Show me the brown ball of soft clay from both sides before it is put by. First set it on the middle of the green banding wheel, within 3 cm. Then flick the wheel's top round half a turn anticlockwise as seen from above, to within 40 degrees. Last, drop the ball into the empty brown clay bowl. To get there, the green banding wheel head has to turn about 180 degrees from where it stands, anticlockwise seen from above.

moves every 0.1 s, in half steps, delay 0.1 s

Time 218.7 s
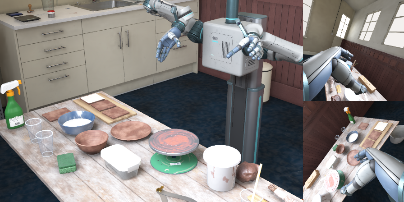C524 R513626673504543410418553522093t515490622i521603619m504605623r487605619l472601598e498593787 L575608592428535440452536580093t515510622i521397619m504395623r487394619l472398598e676638645

hold
L503506496501500497500
L503518489503500494500
L508538476508502489500
L512558462511504483500
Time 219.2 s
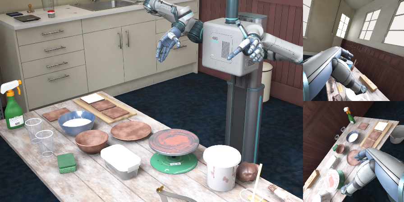C524 R512626673504543410418553522093t515490622i521603619m504605623r487605619l472601598e498593787 L576612590429540442454536581093t515510622i521397619m504395623r487394619l472398598e677639645

L516576453513504477500
L518586448514504475500
L519590445515504472500
L518588443515506472500
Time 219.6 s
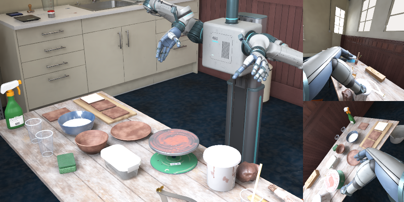C524 R512626673504543410418553522093t515490622i521603619m504605623r487605619l472601598e498593787 L581633577438561450464535587093t515510622i521397619m504395623r487394619l472398598e679643649

L519590442515506472500
L519590442515504472500
L517592446516504474500
L514592450516504474500
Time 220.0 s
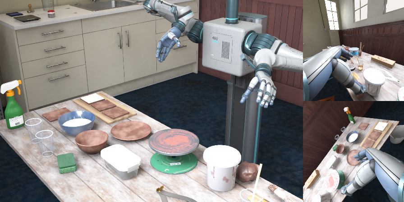C524 R513626673504543410418553522093t515490622i521603619m504605623r487605619l472601598e498593787 L585653566450577460475531592093t515510622i521397619m504395623r487394619l472398598e679642648

L510596454516504474500
L506598461514504475500
L503598467511502478500
L499592476509502482500
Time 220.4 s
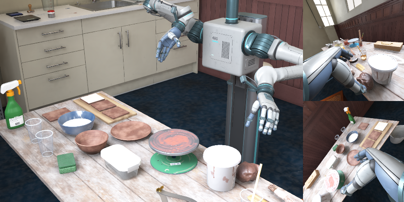C524 R513626673504543410418553522093t515490622i521603619m504605623r487605619l472601598e498593787 L586675558464588469482526595093t515510622i521397619m504395623r487394619l472398598e675637643

L497572486507502487500
L498548492504502491500
L498526496
hold
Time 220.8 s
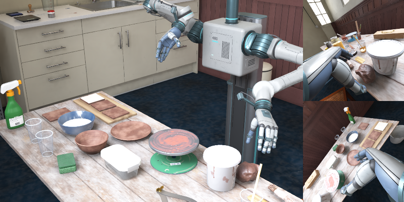C524 R512626673504543410418553522093t515490622i521603619m504605623r487605619l472601598e498593787 L586684556469591472485524596093t515510622i521397619m504395623r487394619l472398598e671633640

hold
L500502500
L499510498
L495524496502498499500
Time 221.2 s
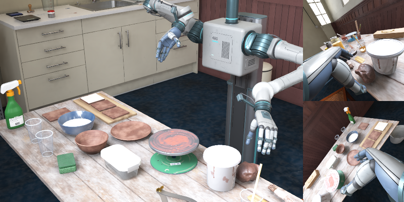C524 R513626673504543410418553522093t515490622i521603619m504605623r487605619l472601598e498593787 L586685556469591472485524596093t515510622i521397619m504395623r487394619l472398598e671633640

L491542491
L488556486
L484562483
L482558482
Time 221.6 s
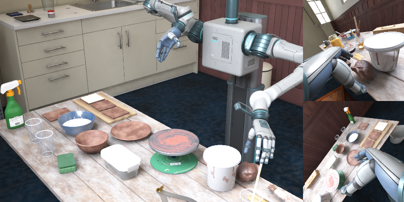C524 R513626673504543410418553522093t515490622i521603619m504605623r487605619l472601598e498593787 L584696554469591473484523596093t515510622i521397619m504395623r487394619l472398598e664629635

L479552482
L478548480
L483536484
L488526490
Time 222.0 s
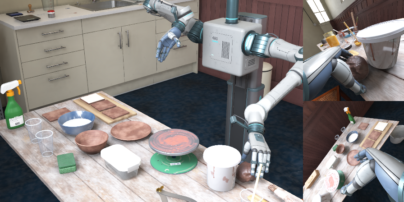C524 R513626673504543410418553522093t515490622i521603619m504605623r487605619l472601598e498593787 L580706549469591472484524596093t515510622i521392617m504395623r487394619l472398598e654627630

L494520497i500504502
Li500507503
Li500508503
Li500509503
Lt500494500i500508503m500505500r500505500l500503502
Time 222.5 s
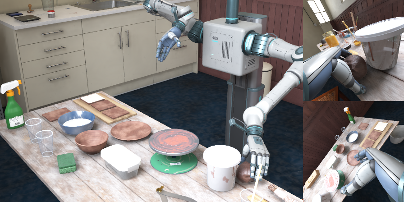C524 R513626673504543410418553522093t515490622i521603619m504605623r487605619l472601598e498593787 L579706549469591472484524596093t515510622i521392617m504395623r487394619l472398598e652627630

Li500505502
Lt500494500m500505500r500505500l500503502
Lt500494500m500506500r500504500l500503502
Lt499494500r500505500l500504502
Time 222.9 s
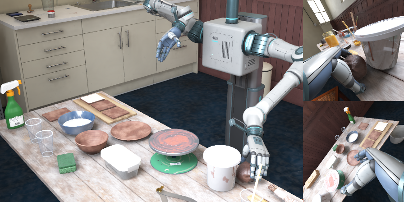C524 R513626673504543410418553522093t515490622i521603619m504605623r487605619l472601598e498593787 L579707549469591472484524596093t516505622i521391617m504398622r488400620l472402600e652627630

Lt499494500m500506500r500504500
L496510502t499495500m500501501r500504500l500504502
Lt500495500r500504500l500504502
Lt500496500r500504500l500504502
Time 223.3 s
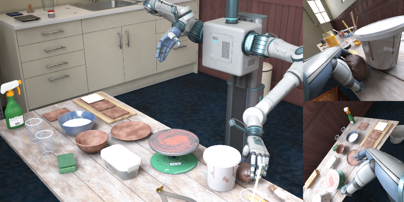C524 R513626673504543410418553522093t515490622i521603619m504605623r487605619l472601598e498593787 L579707549469591471484525596088t515498622i521391617m503399622r488405620l472406602e651627630

Lt500496500r500504500l500504502
Lt500497500m501501500r500504500l500504501
Lm501500500r500504500l500504501
Lr500505500
Lr500505500l500499500
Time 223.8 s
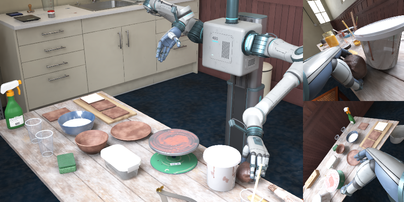C524 R513626673504543410418553522093t515490622i521603619m504605623r487605619l472601598e498593787 L579707549469591471484525595085t515494622i522391617m504398623r488412619l472413605e651627629

Li500508503m500502500r500491500l500491497
Lt500493501i500510504m500504501
L497506504t500488500i499512504m500505501
L499496507i499512504
L501482511
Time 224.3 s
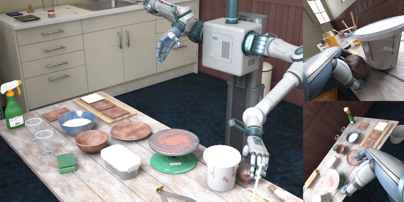C524 R513626673504543410418553522093t515490622i521603619m504605623r487605619l472601598e498593787 L579707549469591471484525596082t515493622i521392617m503399623r488403620l472405602e652627630

L505452518
L508420523
L510398531
L509392534
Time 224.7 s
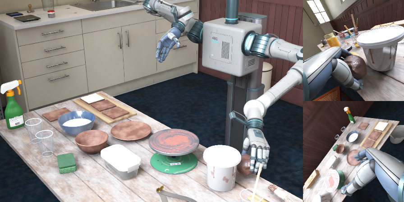C524 R513626672504543410418553522093t515490622i521603619m504605623r487605619l472601598e498593788 L580692554469591472484524596081t514495622i521395619m503402624r488402619l472404602e662627634

L495396537502504499500
L477404537502508499500
L447426537500514500500
L419448536498520501500
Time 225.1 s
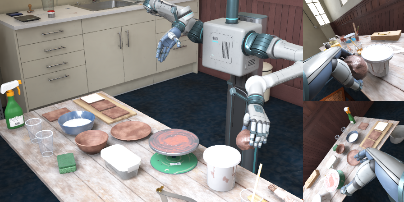C524 R513626672504543410418553522093t515490622i521603619m504605623r487605619l472601598e498593787 L575673561468591475489523597081t514495622i521395619m503402624r488402619l472404602e667628637

L401474532500522500500
L395490528500524500500e436458473
L396498525500524500500
L398500525501524502500
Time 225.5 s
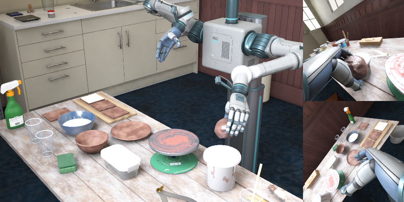C524 R512626672504543410418553522093t515490622i521603619m504605623r487605619l472601598e498593787 L556670567465591480504523597081t514495622i521395619m503402624r488402619l472404602e654619631

L396498525499524503500
L397500527498522501500
L401504527498520501500
L407514529500516500500
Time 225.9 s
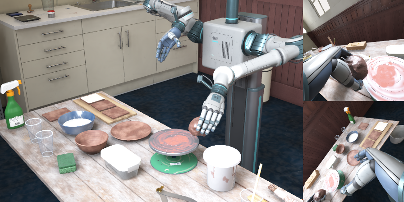C524 R512626672503543410418553522093t515490622i521603619m504605623r487605619l472601598e498593787 L531671574461591487522523595081t514495622i521396619m503402624r488402619l472404602e637612628

L418524529500510500500
L432528529499506503500e437510497
L451524523e456512498
L473516514e472510499
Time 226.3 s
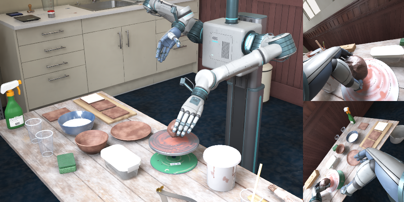C524 R512626672504543410418553522093t515490622i521603619m504605623r487605619l472601598e498593787 L515678580460591489528523593081t514495622i521396619m503402624r488402619l472404602e623613628

L488504507
hold
hold
hold
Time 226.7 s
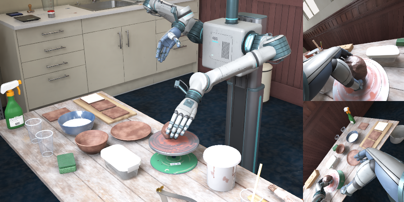C524 R512626672504543410418553522093t515490622i521603619m504605623r487605619l472601598e498593787 L514679581460591489527523593081t514495622i521396619m503402624r488402619l472404602e621614628

hold
L503504501
L504508500
L507512501
L505510502
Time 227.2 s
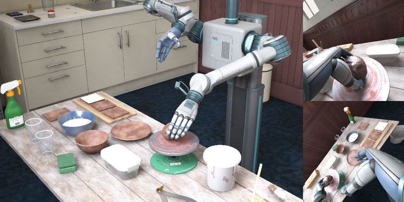C524 R512626672504543410418553522093t515490622i521603619m504605623r487605619l472601598e498593788 L514681581460591489527523593081t514495622i521396619m503402624r488402619l472404602e621614628

L503506501
hold
hold
hold
hold
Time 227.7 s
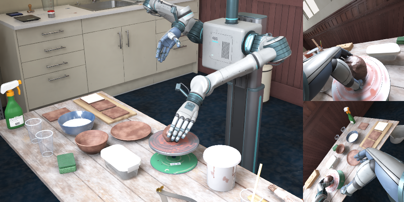C524 R512626672504543410418553522093t515490622i521603619m504605623r487605619l472601598e498593788 L515682580460591489527523593081t514495622i521396619m503402624r488402619l472404602e621615628

L501498502t502490500l500499499
Lt501500501i500505502m501497500r500497500l500497498
Lt501511500i500502500m501494499r500493500l500495497
Lt501514499i500501500m500493499r500496501l500495497
L500500500t501513499i500498500
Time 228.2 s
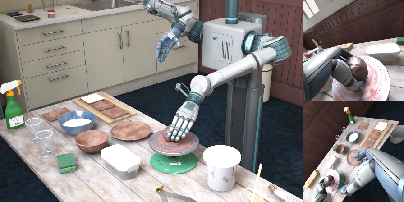C524 R513626673504543410418553522093t515490622i521603619m504605623r487605619l472601598e498593787 L515681581460591489527524593093t514506622i521398619m504396623r487397620l472399599e622615628

Lt501507499m500498500r500498500
Ll500500501
Lt500499500
L501494502t500499500
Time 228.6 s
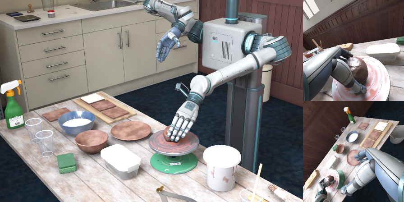C524 R512626673504543410418553522093t515490622i521603619m504605623r487605619l472601598e498593787 L515682581460591489527523593093t515510622i521396619m504395623r487395620l472399599e621615628

L502480504l500499500
L504460503499502498500
L509440500496506497500
L516438492490512494500
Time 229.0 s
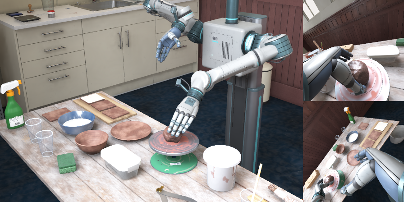C524 R512626673504543410418553522093t515490622i521603619m504605623r487605619l472601598e498593788 L516672581461591488531525592093t515510622i521396619m504395623r487395620l472398598e624611628

L525458478484520491500
L530482466481526490500
L531498461481530490500
L531506461480530488500
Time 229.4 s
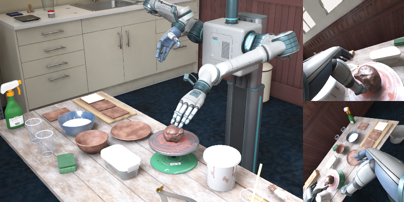C524 R512626673504543410418553522093t515490622i521603619m504605623r487605619l472601598e498593788 L522668574465592483548533581093t515510622i521396619m504395623r487395620l472398598e631611629

L531510461478528489500
L530508462479526491500
L528508467482526491500
L524506472486520491500
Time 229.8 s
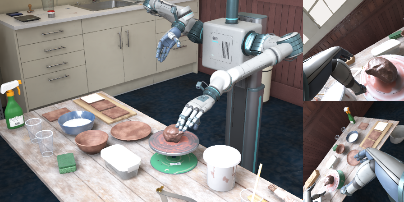C524 R512626673504543410418553522093t515490622i521603619m504605623r487605619l472601598e498593788 L528670566468592477565540564093t515510622i521396619m504395623r487395620l472398598e636612629

L515506481490514494500e504502500
L506502490494508497500
hold
hold
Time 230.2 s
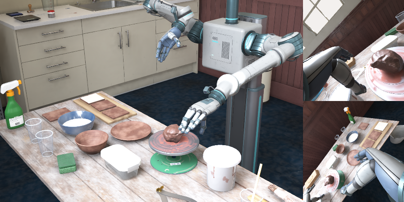C524 R512626673504543410418553522093t515490622i521603619m504605623r487605619l472601598e498593788 L530671563469591474571540558093t515510622i521396619m504395623r487395620l472398598e636612629

L500498500
hold
hold
Lt505498501i500498499m500499500
Lt531479502i501491496m500492498r500498499
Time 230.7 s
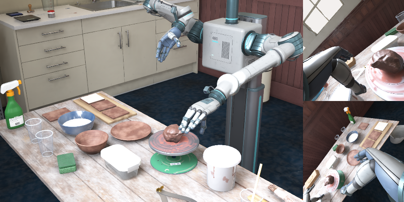C524 R512626673504543410418553522093t515490622i521603619m504605623r487605619l472601598e498593787 L530670563469591474571540558093t518509622i521395619m504394623r487395620l472398598e636611629

Lt555450491i503476486m500476491r499491496l497496498
Lt554423471i505469478m500469486r497474484l494491493
Lt520413455i505473477m500470482r495468476l490485487
Lt487430460i503485485r496477480l491486486
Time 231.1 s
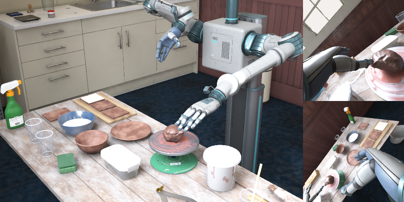C524 R512626673504543410418553522093t515490622i521603619m504605623r487605619l472601598e498593787 L530670563469591474571540558046t577423590i526362596m504360607r484366602l464386589e636611629

Lm501490491r498489489l494490489
Lt485486493i499502502m501497497
Lt495505505i493522519m500517512r500506506l499499498
Lt494520512i490552530m499562521r502540523l501517514
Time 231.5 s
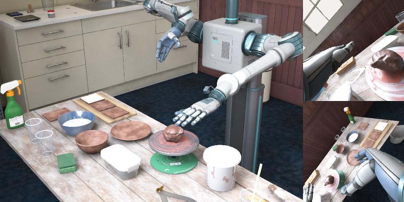C524 R512626673504543410418553522093t515490622i521603619m504605623r487605619l472601598e498593787 L530670563469591474571540558022t558399577i525365598m505358605r483361596l460380581e636611629

Lt485533511i493577523m500591502r505586511l509555521
Lt473542502i498568508m502584477r507594483l516578501
Lt471539493i500541498r507567462l517568477
Lt480524494r504528468l516536470
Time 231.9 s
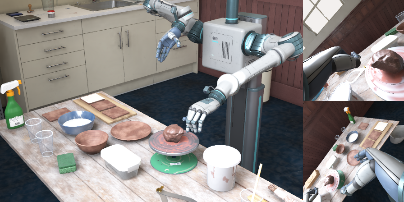C524 R512626673504543410418553522093t515490622i521603619m504605623r487605619l472601598e498593787 L530670563469591474571540558000t533441585i518445621m505456599r490461594l472457590e636611629

Lt489512496i500505499m501506492l508509485
Lt496503498i501504499m500504492r501502494l502503493
L500508500t498502499i500502499
L498520501t499501499i500502499
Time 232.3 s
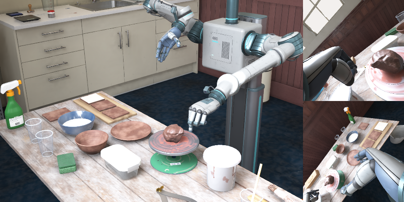C524 R512626673504543410418553522093t515490622i521603619m504605623r487605619l472601598e498593787 L530672564469591474571540558000t522455581i517449620m506463588r492469578l480468572e636612629

L498540501r500500499
L498562501t499500499l500500499
L500570500i500501500
L500562500i500502499
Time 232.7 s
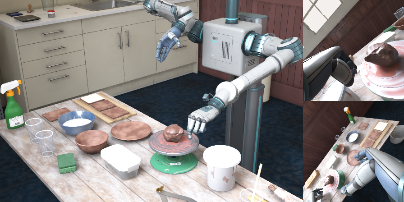C524 R512626673504543410418553522093t515490622i521603619m504605623r487605619l472601598e498593788 L530684564469592474571540558000t521455580i518451619m506463587r492469578l480468571e635619627

L500546500i500501500
L501532502i500499500
L501520502
hold
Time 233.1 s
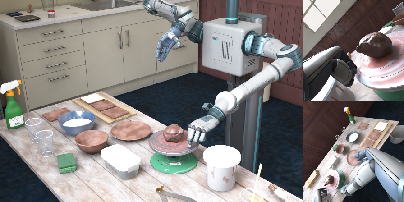C524 R513626673504543410418553522093t515490622i521603619m504605623r487605619l472601598e498593787 L530688564468591474571541558000t521455580i517447620m506463587r492469578l480468571e635624626

Li500499500
Li500503499
hold
hold
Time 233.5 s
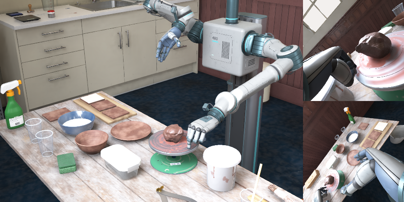C524 R513626673504543410418553522093t515490622i521603619m504605623r487605619l472601598e498593787 L530688564468591474570542557000t521455580i517445620m506463587r492469578l480468571e635625626

L507512505501496497500i501506499
L514508513501492497500i501506498
L524508533502482499500
L531508554502474499500i501506498
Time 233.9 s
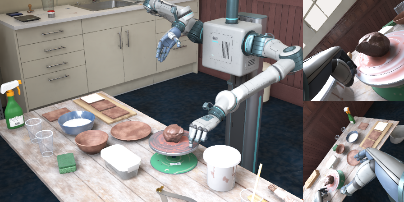C524 R512626673504543410418553522093t515490622i521603619m504605623r487605619l472601598e498593787 L533688567470591471566542562000t521455580i517448620m506463587r492469578l480468571e640626627

L525508573502468499500i501503499
L512508584502464499500i500503499
L495508589501462497500i501503499
L477508589503462496500
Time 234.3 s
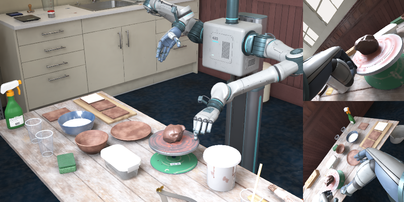C524 R513626673504543410418553522093t515490622i521603619m504605623r487605619l472601598e498593787 L536688584477591465548542577000t521455580i518451619m506463587r492469578l480468571e643628627

L458510583503462496500i501503499
L444510570501464497500i500503498
L429510558501462497500i500504498
L419510540503462496500
